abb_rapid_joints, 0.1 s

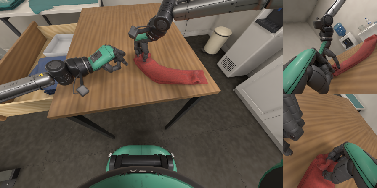R joints 125 26 -119 94 88 -40 38, 587 -1 857, -4 -2 -100, 82 57 -4, 27, tips 15 25 125, 21 67 126, 4 67 125, -13 68 122, -27 70 109. L joints 64 73 -69 126 -26 2 97, 500 69 891, 41 -58 -70, -41 57 -71, 0, tips 21 -44 81, 17 -48 125, 6 -44 74, -10 -40 66, -22 -39 60. Torso joints 162. Base. Head 0 46. Camera 176 0 1186, 51 0 -86, 0 -100 0
T_ROB_R: MoveAbsJ [125.0,25.9,-119.1,94.1,87.7,-40.5,38.0], vmax, fine, tool0;
T_ROB_R: g_MoveTo 27.1;
T_ROB_R: Set_thumb [15.1,24.9,124.9];
T_ROB_R: Set_index [21.0,66.8,125.8];
T_ROB_R: Set_middle [4.2,67.3,125.3];
T_ROB_R: Set_ring [-12.7,67.6,121.7];
T_ROB_R: Set_little [-27.4,69.7,109.1];
T_ROB_L: MoveAbsJ [63.8,72.5,-69.5,126.1,-25.9,1.7,96.7], vmax, fine, tool0;
T_ROB_L: g_MoveTo 0.0;
T_ROB_L: Set_thumb [21.1,-44.2,80.8];
T_ROB_L: Set_index [17.5,-48.1,124.7];
T_ROB_L: Set_middle [6.1,-43.8,74.4];
T_ROB_L: Set_ring [-10.0,-39.9,66.4];
T_ROB_L: Set_little [-22.1,-38.7,59.5];
Set_torso [161.8];
Set_base [0.0,0.0,0.0];
Set_head [0.1,45.9];

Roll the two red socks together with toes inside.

T_ROB_R: MoveAbsJ [125.1,26.3,-119.4,94.8,87.3,-40.5,38.4], vmax, fine, tool0;
T_ROB_R: g_MoveTo 16.5;
T_ROB_R: Set_thumb [15.1,30.8,124.4];
T_ROB_R: Set_index [21.0,59.8,125.3];
T_ROB_R: Set_middle [4.2,62.3,125.3];
T_ROB_R: Set_ring [-12.7,62.7,121.7];
T_ROB_R: Set_little [-27.4,64.7,109.1];
T_ROB_L: MoveAbsJ [64.0,72.5,-69.6,126.0,-25.9,1.7,96.8], vmax, fine, tool0;
T_ROB_L: Set_thumb [21.1,-44.1,80.8];
T_ROB_L: Set_index [17.5,-47.9,124.7];
T_ROB_L: Set_middle [6.2,-43.1,74.7];
T_ROB_L: Set_ring [-10.0,-40.2,66.6];
T_ROB_L: Set_little [-22.3,-38.4,59.5];
Set_base [0.0,0.2,0.0];
Set_head [0.1,45.8];
